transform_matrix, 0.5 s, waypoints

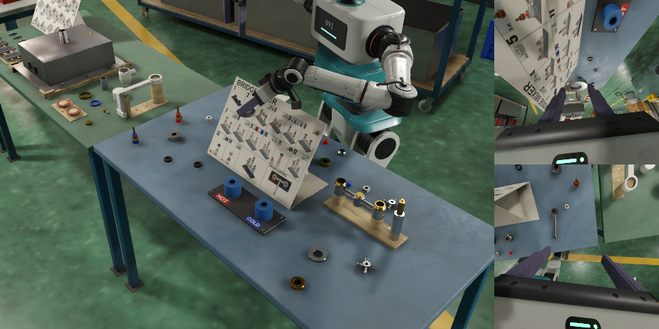R 380 -300 339, 0 0 -100, 0 -100 0, 128. L 534 141 256, 33 -60 -73, 88 48 0, 55. Base. Camera 1164 1502 1168, -33 -72 -61, -91 42 0
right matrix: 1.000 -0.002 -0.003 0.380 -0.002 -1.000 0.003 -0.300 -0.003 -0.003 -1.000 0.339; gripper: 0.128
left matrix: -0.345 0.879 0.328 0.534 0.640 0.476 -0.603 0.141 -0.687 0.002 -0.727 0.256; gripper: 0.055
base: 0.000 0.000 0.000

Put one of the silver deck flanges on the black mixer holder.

right matrix: 1.000 -0.002 -0.003 0.380 -0.002 -1.000 0.003 -0.300 -0.003 -0.003 -1.000 0.340
left matrix: -0.338 0.885 0.319 0.614 0.646 0.465 -0.606 0.220 -0.685 0.001 -0.729 0.133; gripper: 0.044
base: 0.000 0.000 0.001
